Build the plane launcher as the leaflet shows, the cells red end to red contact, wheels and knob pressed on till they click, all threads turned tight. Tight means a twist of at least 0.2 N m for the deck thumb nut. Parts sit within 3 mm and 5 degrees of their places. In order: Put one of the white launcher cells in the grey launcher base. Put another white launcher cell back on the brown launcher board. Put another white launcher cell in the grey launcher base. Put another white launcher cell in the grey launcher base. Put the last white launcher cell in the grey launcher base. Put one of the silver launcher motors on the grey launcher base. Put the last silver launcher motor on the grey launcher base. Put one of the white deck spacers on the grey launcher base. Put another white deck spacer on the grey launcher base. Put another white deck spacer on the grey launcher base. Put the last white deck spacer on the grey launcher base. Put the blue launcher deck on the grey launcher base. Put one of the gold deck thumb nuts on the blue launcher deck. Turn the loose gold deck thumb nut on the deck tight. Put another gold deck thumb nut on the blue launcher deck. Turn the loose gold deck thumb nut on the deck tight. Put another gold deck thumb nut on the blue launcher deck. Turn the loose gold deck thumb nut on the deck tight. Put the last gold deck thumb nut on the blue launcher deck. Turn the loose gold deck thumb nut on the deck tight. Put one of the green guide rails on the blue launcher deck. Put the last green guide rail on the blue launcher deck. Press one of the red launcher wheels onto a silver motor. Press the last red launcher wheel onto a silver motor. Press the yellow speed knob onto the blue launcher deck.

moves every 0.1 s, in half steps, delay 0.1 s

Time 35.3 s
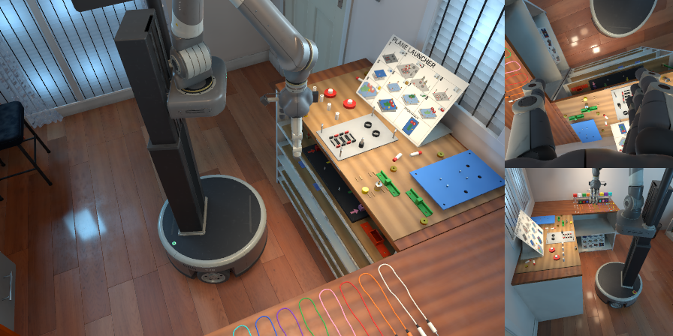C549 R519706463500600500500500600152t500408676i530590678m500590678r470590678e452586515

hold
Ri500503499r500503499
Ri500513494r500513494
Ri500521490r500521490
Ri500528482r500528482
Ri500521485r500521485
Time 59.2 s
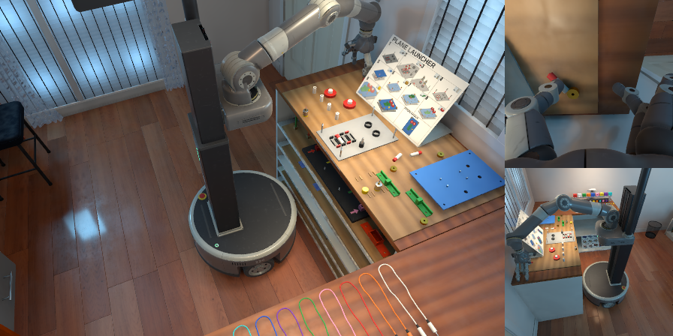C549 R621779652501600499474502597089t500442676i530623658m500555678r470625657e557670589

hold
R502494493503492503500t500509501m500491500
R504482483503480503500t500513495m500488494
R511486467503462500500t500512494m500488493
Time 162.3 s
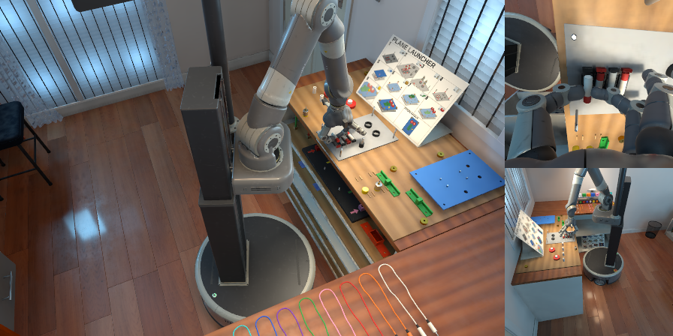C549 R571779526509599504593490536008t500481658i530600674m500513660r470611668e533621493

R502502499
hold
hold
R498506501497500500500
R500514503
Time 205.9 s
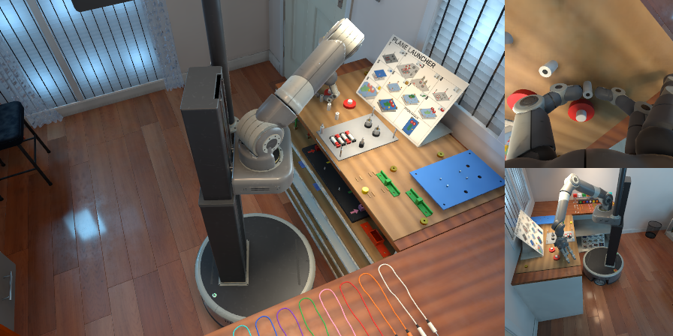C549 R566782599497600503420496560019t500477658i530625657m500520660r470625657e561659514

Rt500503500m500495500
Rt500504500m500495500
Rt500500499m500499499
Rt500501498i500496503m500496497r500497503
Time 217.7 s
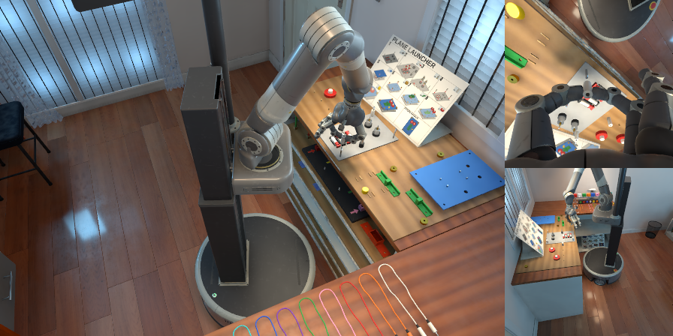C549 R572759506496600503415495552010t500480657i530595676m500514659r470606671e534617451

R503508503t500504498r500501499
R503504503
R500504503
hold
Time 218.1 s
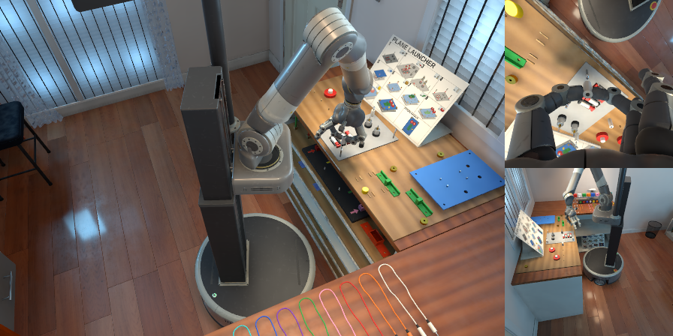C549 R573761507496600503415495552010t500480657i530595676m500514659r470601674e536618451

R500502500
hold
hold
R501514502
R501530502497500500500
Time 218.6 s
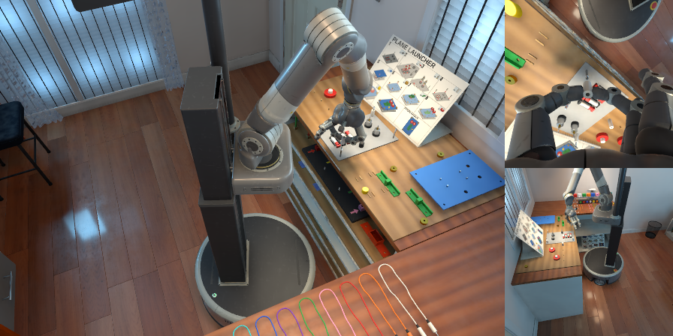C549 R573761507496600503415495552010t500480657i530595676m500514659r470602674e537618451

R500532500
R498526501
R499518498
R502512499
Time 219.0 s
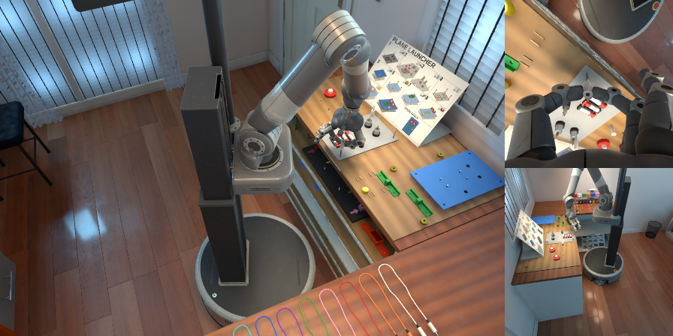C549 R573768507496600502415496552010t500480657i530595676m500514659r470602674e543621453

hold
hold
hold
R500522500
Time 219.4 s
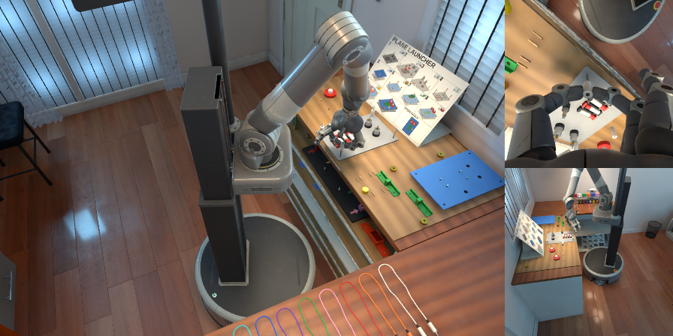C549 R573769507496600502415496552010t500480657i530595676m500514659r470602674e544622454

R500542500
R501546502
R500540500
R500528500
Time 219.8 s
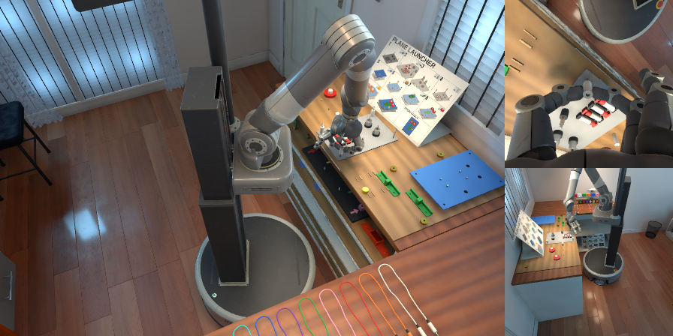C549 R573777507496600502415496552010t500480657i530595676m500514659r470602674e550626456

R500516500
R500506500
hold
hold
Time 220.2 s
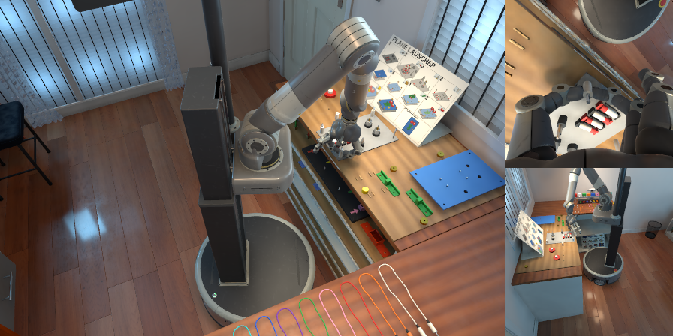C549 R573781507496600502415496552010t500480657i530595676m500514659r470602674e553628458

R500502500t500503499m500495498r500504497
Rt500501500m500498500r500502499
Rt500499500m500501500r500501500
R500496500t500498500m500502500
R500480500t500496500m500503500
R501462504500498500500t500495500m500504500r500499500
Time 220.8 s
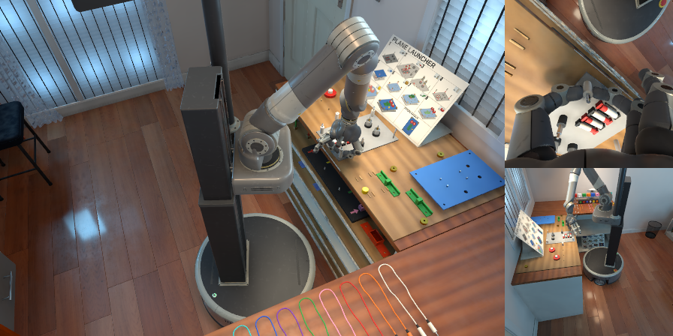C549 R573781507496600502415496552013t500479657i530595676m500515660r470602674e553628458

R503460531500492500500t500493500i500514493m500510500r500511493
R507468560500484500500t500496500i500520489m500508500r500516489
R510482589500476500500i500522486r500517488
R512490606501470502500t500499501i500516489r500511491
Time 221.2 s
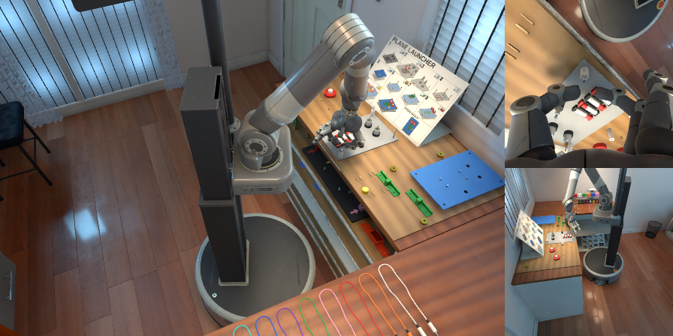C549 R573773514497600501412496547026t500473657i530605671m500523660r470611669e549625458

R512496613501468502500i500512491
R514498615500470500500t500500501i500508494r500505496
R512500616502470499500
R511504612502470499500
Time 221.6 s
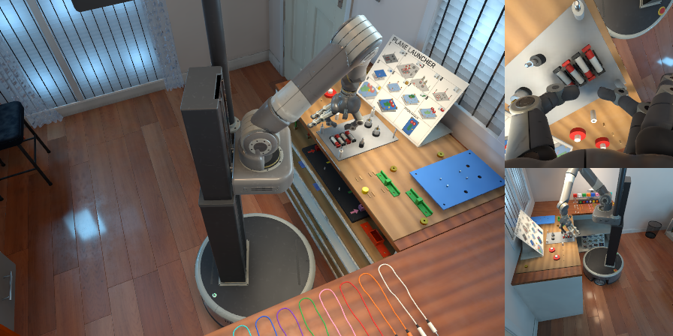C549 R576771538495600500403496525029t500472658i530623658m500525660r470618663e559633470

R511506599502472499500r500505496
R508510583502478499500i500501499r500504496
R505514559502484499500r500503497
R503516534502492499500
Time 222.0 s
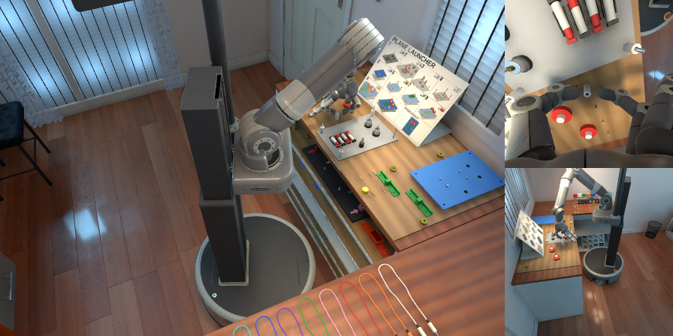C549 R578773561495600500400495504029t500473658i530624658m500525660r470623658e565643484

R503512516
R501508507
hold
R499502498500498500500
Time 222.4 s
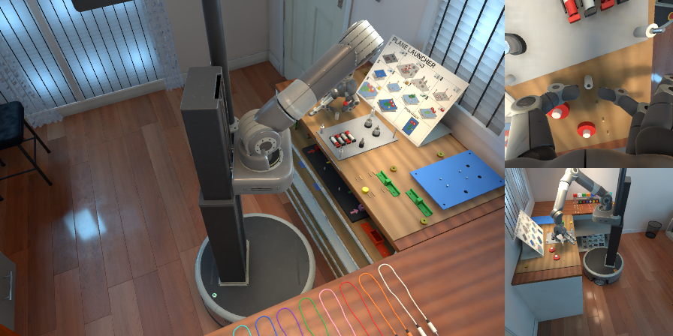C549 R579776566496600500400496500029t500473658i530623658m500525660r470625657e567647489

hold
hold
R499512498501502502500
R497524497
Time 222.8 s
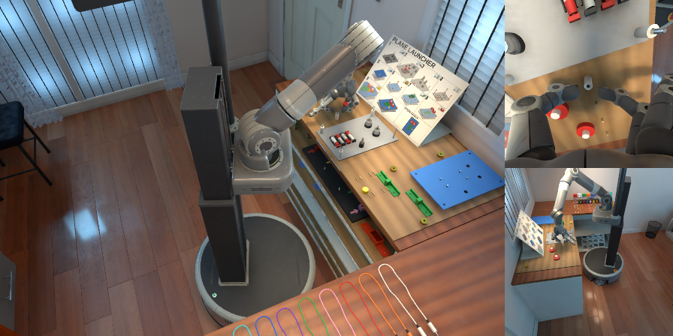C549 R579776566496600500400496499029t500473658i530623658m500525660r470625657e567647489

R497528497
R497522500
R500514500
R502508499
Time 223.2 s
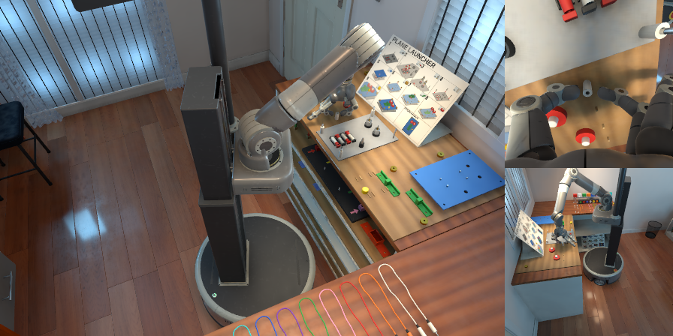C549 R578781565495600500400495500029t500473658i530623658m500525660r470625657e568650490

R502504499
hold
hold
Rt500504500m500496501
Rt500505500
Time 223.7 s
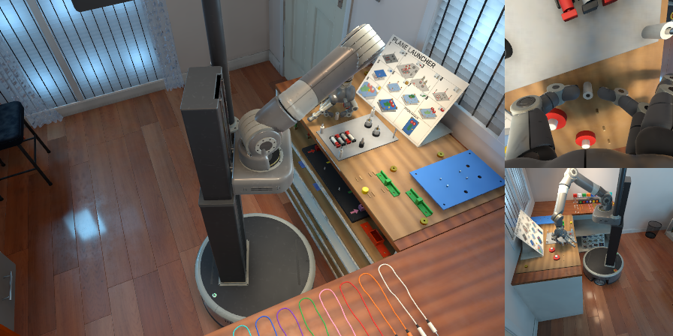C549 R579783565495600500400495500029t500473658i530623658m500525660r470625657e569651490

Rt500505500m500495500
Rt500504500m500495500
Rt500503500m500495500
Rt500503500m500495500
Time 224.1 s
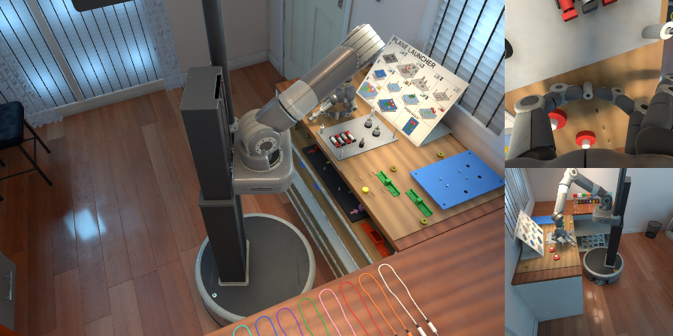C549 R579783565495600500400495500018t500478658i530623658m500519660r470625657e569650490

Rt500503500m500495500
Rt500504500m500495500
Rt500500499m500499499
Rt500501498i500500499m500497497r500498502
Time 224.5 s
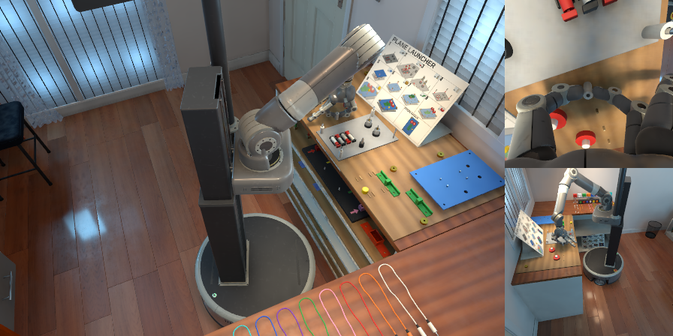C549 R579782565495600500400495500011t500480659i530623658m500515661r470625657e569650490

Rt500502497i500497503m500494496r500493506
Rt500504497i500493506m500492496
Rt500504498i500492506m500493497r500492506
Ri500491507r500492506
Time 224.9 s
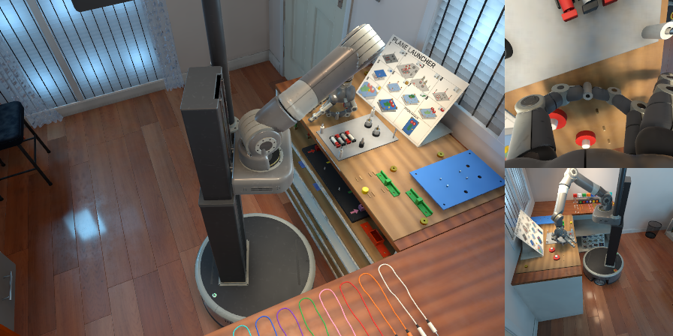C549 R579783565495600500400495500010t500480657i530619662m500514659r470619662e569650490

R500496500t500504499i500492506r500492506
R500478500i500493505r500492505
R506460495500504500500t500505498i500496503r500492505
R530448477500514500500m500493497r500492505
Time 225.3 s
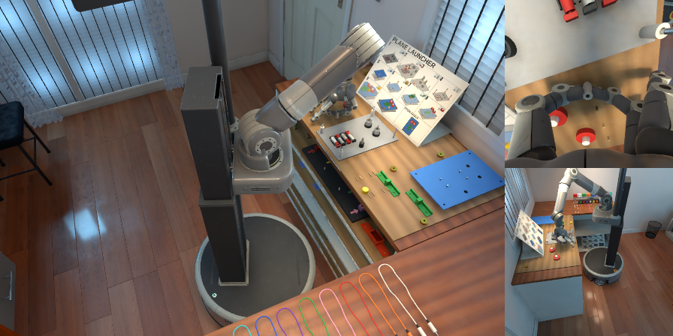C549 R579779565495600500400495500010t500480657i530609670m500514659r470609668e568649489

R557446459500526500500r500492505
R580452442500534500500r500492505
R589458435500540500500e503486442
R595464432501542502500e504492446
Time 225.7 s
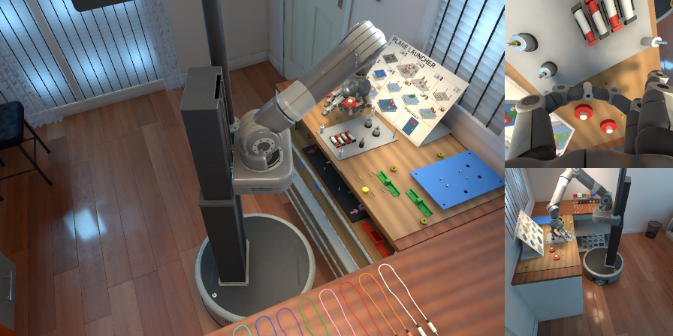C549 R593768555496600502402496522010t500481657i530608670m500514659r470600674e566643480

R598466430501542502500e502494456
R596470431498542501500e504498462
R595472432499542498500e507504468
R590478436500540500500e506508474
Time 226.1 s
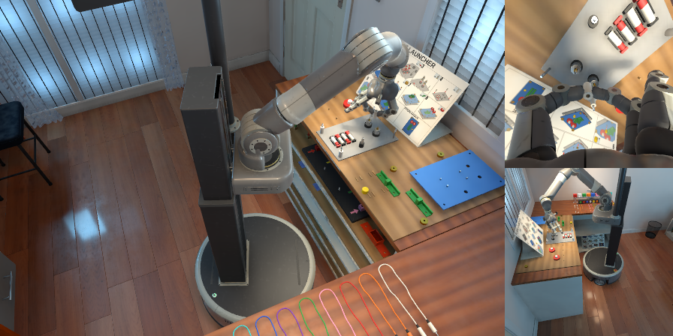C549 R614761540496600503415495552010t500481657i530608670m500514659r470598675e567642469

R580484442500536500500e508510482
R558496461499526498500e511512491
R539506477499516498500
R520510493499508498500
